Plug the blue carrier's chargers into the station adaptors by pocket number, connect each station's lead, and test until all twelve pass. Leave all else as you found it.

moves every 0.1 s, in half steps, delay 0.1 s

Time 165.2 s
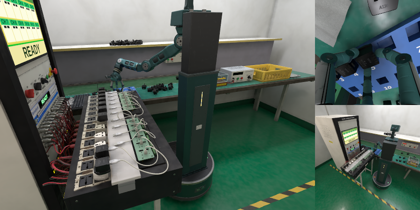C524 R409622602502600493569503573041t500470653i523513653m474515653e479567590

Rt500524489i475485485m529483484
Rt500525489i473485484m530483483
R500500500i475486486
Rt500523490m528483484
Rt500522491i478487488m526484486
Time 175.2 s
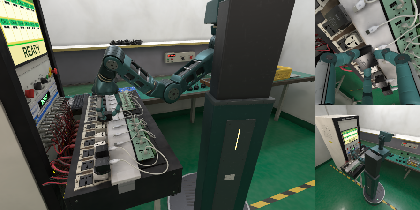C524 R446579404494600498574503433035t500473652i520512651m477513652e510561419

R476510515t499530484i475485485m533472474
R466514522499500503500t499531484m534472473
R463516524499498503500t499531484m534472473
R469518522t499530484m533472473
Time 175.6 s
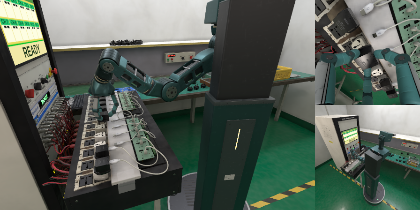C524 R439582408493600498575504434035t500473652i520512651m477513652e507560422

R481516515t499530484m533472474
R492512505t499530484m533472474
R497508499t499531484m533471473
Rt499531484m533471473
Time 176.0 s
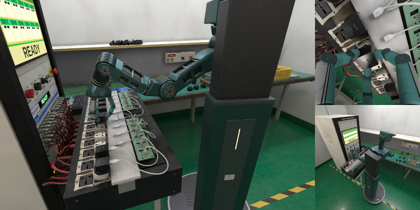C524 R436585410493600498575504434035t500473652i520512651m477513652e507560424

Rt499530484m533471473
Rt499530484m533471474
Rt499530484m533471474
R501500502t499530483i475486485m533471473
R501500502503500501500t499531483m533471473
R501502502t499530484m533471474
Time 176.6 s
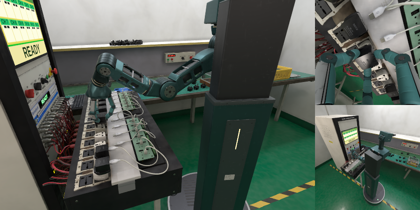C524 R436585410492600499575505434035t500473651i520512651m477513652e507560424

R502506499t499529485m532471475
R503510501t499529484m532471474
R501510502t499530484m533471473
R500510500t499530484i476486486m533471473
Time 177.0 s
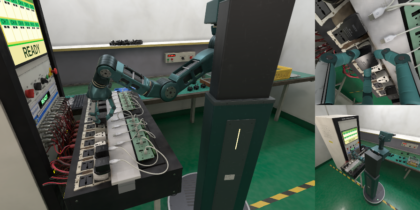C524 R437587410492600499575505434035t500473651i520512651m477513652e508561424

R500508500t499531483m531472475
R501506502t499529485m531472476
Rt499529484m531472475
Rt499530484m532471475
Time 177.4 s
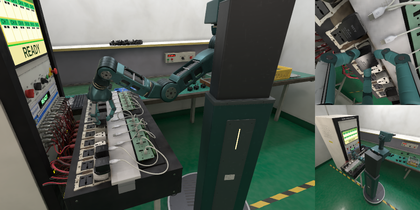C524 R437588410492600499575505434035t500473651i520512651m477514652e508562424

Rt499530484m532471474
Rt499530484m532471474
R501504502t499530484m531471475
R500510500t499530484m531471475
R501516502t499530484m531471475
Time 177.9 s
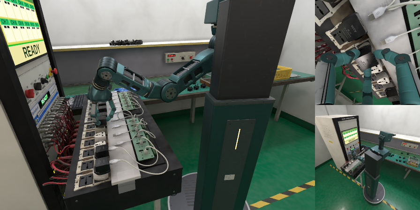C524 R437589410492600499575505434035t500473651i520512651m477514652e508562424

R501522502t499529484m531471475
R501526502t499529485m531471476
R500530500t499529485i477487487m531471476
R500530500t499529485m531471476
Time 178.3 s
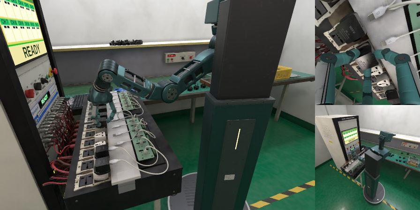C524 R437591410491600499575506434035t500473651i520512651m477514652e509563424

R500528500t499529485m531471476
R500522500t499529485m531471476
R500514500t499529485m531471476
R500508500t499529485m531471476
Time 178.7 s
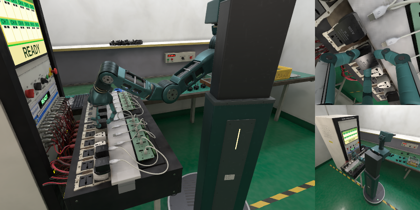C524 R437592410491600499575506434035t500473651i520512651m477513652e509563424

R501500502t499530485m531471476
R501498502t499530485m531471476
Rt499530484m531471475
R501498502t499529484m531471475
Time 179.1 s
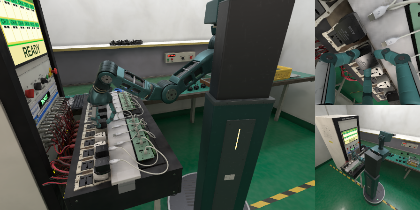C524 R437592410492600499575505434035t500473651i520512651m477513652e509563424

Rt499530484m531471475
Rt499529485i479488488m531473476
Rt499515494i489494495m516487492
Rt500499500i499500500m501500500
Ri501500500m499500500
Rt500499500i501501500m499500500
Rt500499500i502501500m499500500
Rt500497500i503502500m498501500
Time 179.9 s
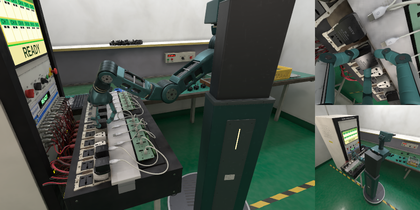C524 R437591410492600499575505434041t500470652i522513652m474515652e509563424

Rt500494500i506504500m497502500
Rt500495500m496502499
Rt500498501i505503501m497502500
Rm499501500
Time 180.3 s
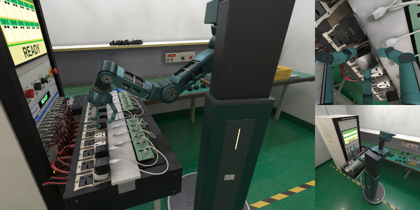C524 R437591411492600499575505434051t500465652i528516652m470517652e509563424

Rt500501500
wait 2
R500494500t500497500i503502500m498501500
R500488500t500496500m497502500
R500478500
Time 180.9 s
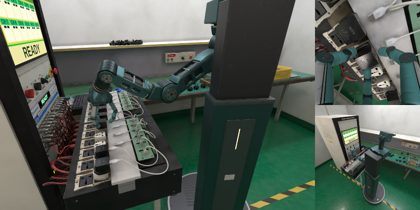C524 R437590410492600499575505434056t500464652i531518653m469518652e508562424

R504468502497502502500t500498500i502501499
R510460515489508512500
R519458533479514523500
R528464551469522534500i501500500
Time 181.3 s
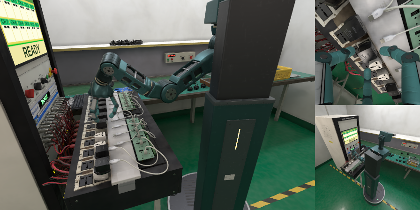C524 R438583413483598492571506430059t500462652i533519652m467519652e509566427

R534472564460528542500
R542476577452536547500
R550476589443542548500
R556474602437550547500
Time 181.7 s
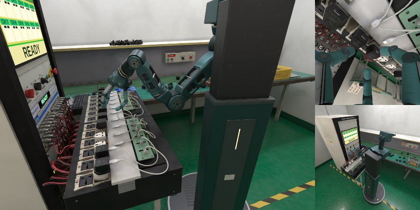C524 R446576428447579470549499413060t500462652i533519652m467519652e521584440

R558474613433556543500
R556478621430560535500
R549484625428562529500
R541490628428562525500
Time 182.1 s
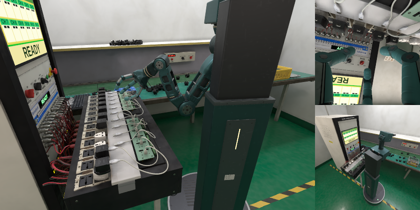C524 R457570453415543469514462409060t500462652i533519652m467519652e539597455

R535498629430562521500
R532502632431564518500
R531502630434564519500
R534500628436562519500
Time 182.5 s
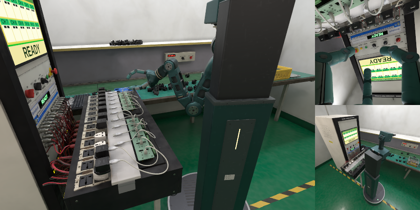C524 R463569481402519496487422439060t500462652i533519652m467519652e550601463

R540502626442560520500
R548500624443560522500
R555500619445560526500
R564500616448560526500
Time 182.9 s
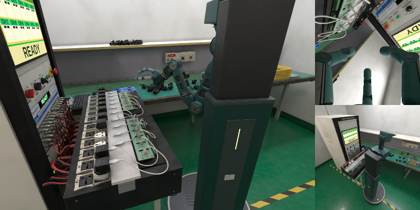C524 R474569509406509533485402484060t500462652i533519652m467519652e556602468

R570500610451560527500
R576500608453560530500
R583500604452560533500
R584500594455556533500
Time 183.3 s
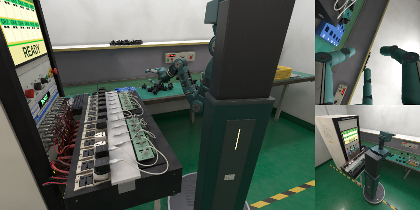C524 R490569533426508567509403522060t500462652i533519652m467519652e560602472

R582498583459552533500
R571498566468544528500
R551498546477530520500
R531500526488518510500
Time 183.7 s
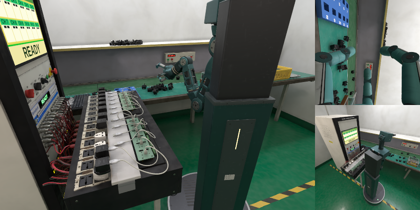C524 R506569547448514584537415538060t500462652i533519652m467519652e562601476

R512500511495508503500
hold
R499500498500500500500
hold
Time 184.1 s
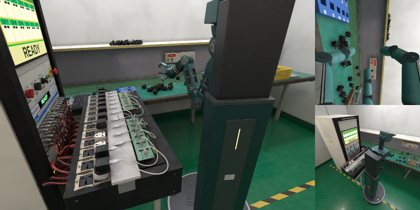C524 R507569549450516585540416538060t500462652i533519652m467519652e562601477

R500496500
R500482500e500484500
R500466500e502466499
R500456500e501456497
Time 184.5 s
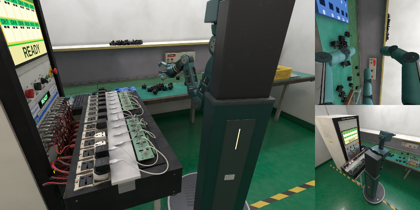C524 R507565549450515585540416538060t500462652i533519652m467519652e562598477

R500460500e502458496
R500470500e502468496
R500486500
hold
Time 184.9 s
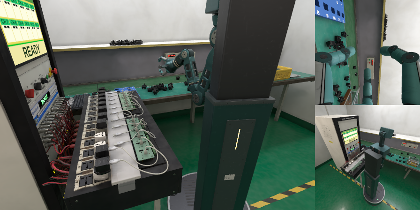C524 R507559549450515585540416538060t500462652i533519652m467519652e562591477

hold
hold
hold
B502500502
B506500510
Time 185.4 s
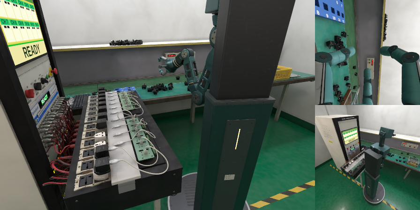C524 R507559549450516585539416538060t500462652i533519652m467519652e562591477

B513500521
B520501532
R498502504 B527501542
B533501550
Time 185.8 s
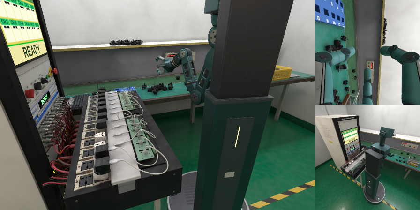C524 R499559549444515582537416541060t500462652i533519652m467519652e557591483

B538502558
R498500501 B542503567
B546503572
B549503575
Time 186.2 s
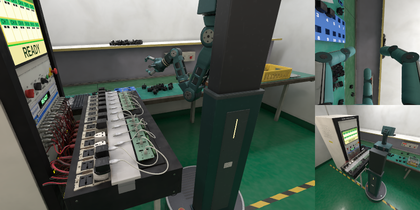C524 R477559550431515570529416547060t500462652i533519652m467519652e546591496

R497502499 B551504579
B552504582
B552504580
B551504578
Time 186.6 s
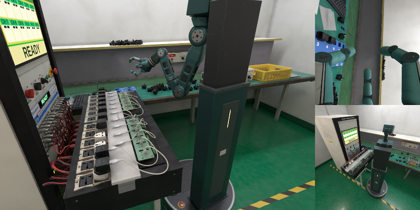C524 R449559545416516552517416552060t500462652i533519652m467519652e528591508

B549504577
B546504572
B543503565
R502498499 B538502557
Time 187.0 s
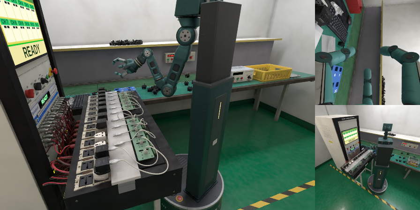C524 R424559534407516532505416555060t500462652i533519652m467519652e510591516

B533502550
B527502542
R502498499 B521501531
B513501520
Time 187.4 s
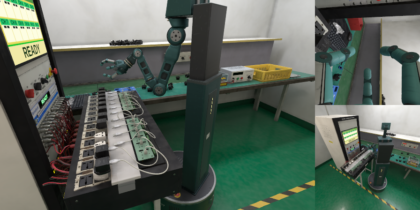C524 R409559524403516518497416555060t500462652i533519652m467519652e499591519

R503498501 B506501510
hold
R504498500
hold
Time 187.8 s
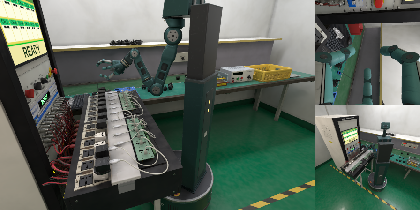C524 R407559523403515516496416555060t500462652i533519652m467519652e497591519

hold
hold
hold
hold
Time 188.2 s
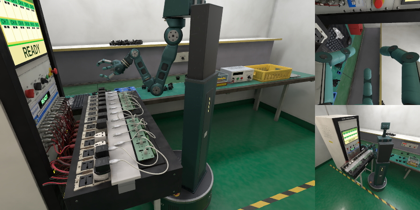C524 R407559523403516516496416555060t500462652i533519652m467519652e497591519

hold
hold
hold
R498508511495504496500 B500500500
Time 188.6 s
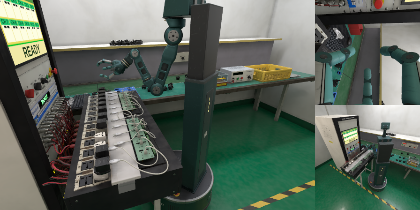C524 R407559523403516516496416555060t500462652i533519652m467519652e497591519

R497518525488512493500
R495534548478522488500
R494546568468530483500
R493550590458540479500
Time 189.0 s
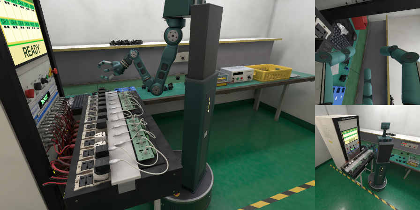C524 R406566532407527526498426567060t500462652i533519652m467519652e497591521

R495548603452546481500
R500542612448552481500
R505538615446554482500
R509544611445554481500
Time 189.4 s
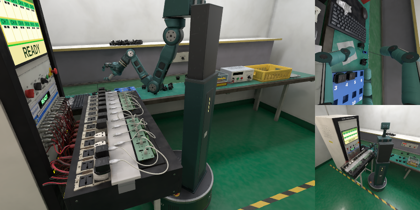C524 R407576556426552542518455587060t500462652i533519652m467519652e492588530

R511558602443552477500
R513574591442550473500
R515586583442546466500
R513590572443542458500
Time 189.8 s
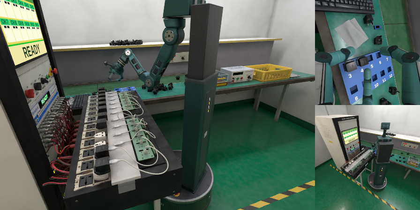C524 R410592576455582536546487588060t500462652i533519652m467519652e487583541

R509586563443536456500
R505574549449530457500
R504558536455522460500
R502542525464516466500
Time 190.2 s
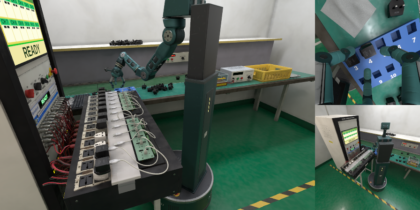C524 R413608586490599507563501578060t500462652i533519652m467519652e478571555

R502528518475510476500
R503516508484506486500
R501506502494502494500
hold
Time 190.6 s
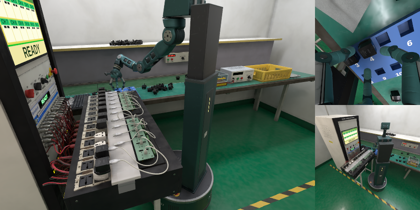C524 R413612588502600493567503574060t500462652i533519652m467519652e473562561

hold
hold
R502508499
R502518499
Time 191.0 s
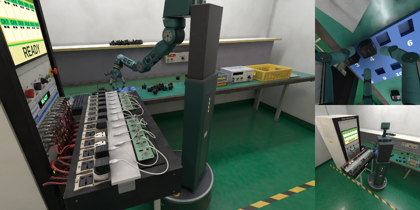C524 R413613588502600494567503574060t500462652i533519652m467519652e473563561

R501528497500502500500
R501534497
R501534497
R502528499
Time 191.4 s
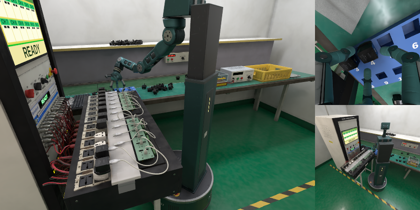C524 R413619587502600494568503573060t500462652i533519652m467519652e473564560

R502520499
R500514500
hold
hold
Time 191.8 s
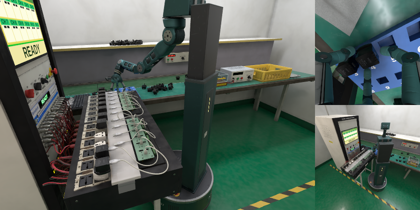C524 R413622587502600494568503573060t500462652i533519652m467519652e473564560

hold
Rt500505500i496498500m504498500
hold
Rm504498500
Rt500504500i496498500m504498500
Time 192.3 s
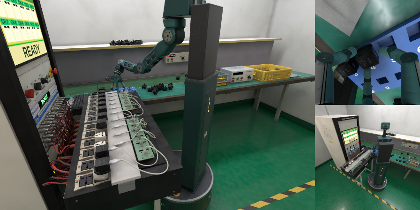C524 R413622587502600494568503573052t500467652i530517652m470517652e473564560

Rt500504500i496498500m504498500
Rt500504500m504498500
Rt500504500i496498500m504498500
Rt500504500i496498500m504498500
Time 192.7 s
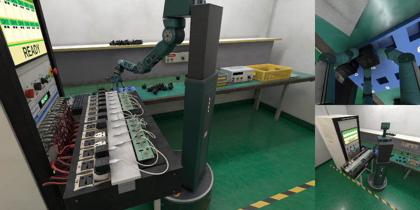C524 R413622587502600494568503573043t500470652i526515652m474515652e473564560

Rt500499500m499500500
Rt500501500i500500501m501499500
Rt500512496i487492495m515491494
Rt500524490i474485486m529483485
Rt500531484i465480476m537479475
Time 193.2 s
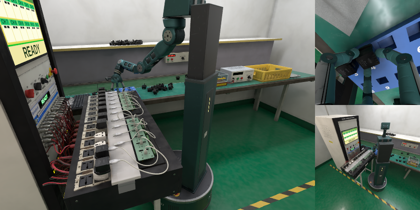C524 R413622587502600494568503573038t500473652i523513652m476514652e473564560

Rt500524488i473484483m530483482
Rt500521490i478487487m526485485
R502500499t500520491i478487488
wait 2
R500496500
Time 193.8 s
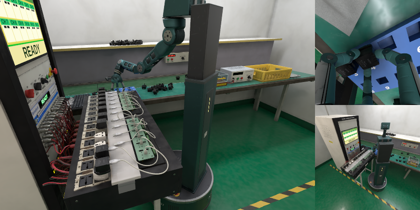C524 R414622588502600494568503573037t500473652i522513651m476514652e474564560

R500490500
R500480500
R500472500
R500460500501500502500
